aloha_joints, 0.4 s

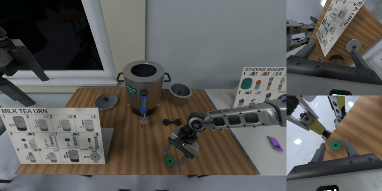R joints 79 49 -124 118 -81 48 -84, 228 -132 74, -41 35 -84, 65 76 0, 58. L joints 143 73 -121 116 -69 101 -29, 344 331 390, 0 0 -100, 94 35 0, 110. Torso joints 467. Base. Head 0 45. Camera 121 1 582, 71 1 -71, 1 -100 0
[2.487, 1.283, -2.117, 2.032, -1.201, 1.769, -0.499, 1.00, 1.383, 0.854, -2.158, 2.054, -1.406, 0.832, -1.467, 0.52, 0.467, 0.000, 0.000, 0.000, 0.007, 0.786]

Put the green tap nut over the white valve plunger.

[2.487, 1.282, -2.117, 2.032, -1.201, 1.768, -0.499, 1.00, 1.345, 0.804, -2.162, 1.998, -1.412, 0.847, -1.542, 0.53, 0.467, 0.000, 0.000, 0.000, 0.006, 0.784]
